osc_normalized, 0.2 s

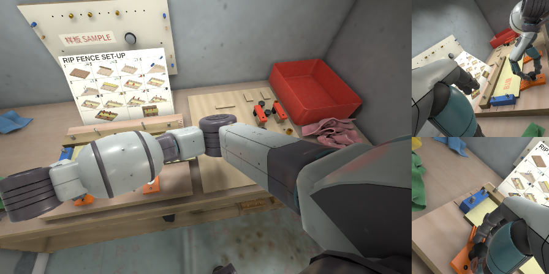R 517 235 89, 0 2 -100, 100 0 0, 23, tips 20 36 153, 34 79 154, 9 80 155. L 636 512 241, 9 -33 -94, -22 91 -35, 119, tips 21 14 152, 30 -130 154, 6 -130 154. Base. Head -27 54. Camera 143 -33 655, 53 -27 -81, -46 -89 0

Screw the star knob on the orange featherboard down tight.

[-0.002, 0.000, 0.001, 0.000, 0.009, -0.124, 0.59, -0.001, -0.016, 0.001, 0.000, 0.012, -0.001, 0.000, 0.012, 0.000, 0.000, 0.000, 0.000, 0.000, 0.000, 0.000, -1.00, 0.000, 0.000, 0.000, 0.000, 0.000, 0.000, 0.000, 0.000, 0.000, 0.000, 0.000, 0.000, 0.000, 0.000]
